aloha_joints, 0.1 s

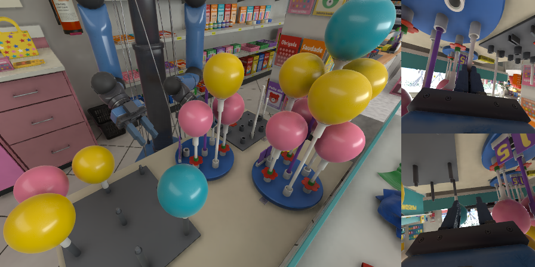R joints 1 1 120 26 -71 -28, 572 -131 950, 71 41 -57, -50 87 0, 38. L joints -36 0 109 -55 -89 67, 502 133 893, 64 55 -54, -65 76 0, 8. Torso joints 647. Base. Camera 1042 -146 1314, -73 30 -62, 37 93 1
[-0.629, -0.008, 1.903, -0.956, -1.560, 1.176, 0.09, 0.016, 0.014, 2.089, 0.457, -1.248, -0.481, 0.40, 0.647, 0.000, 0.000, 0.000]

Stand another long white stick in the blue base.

[-0.621, -0.008, 1.870, -0.941, -1.546, 1.190, 0.00, 0.016, 0.017, 2.086, 0.456, -1.249, -0.480, 0.40, 0.646, 0.000, 0.000, 0.000]
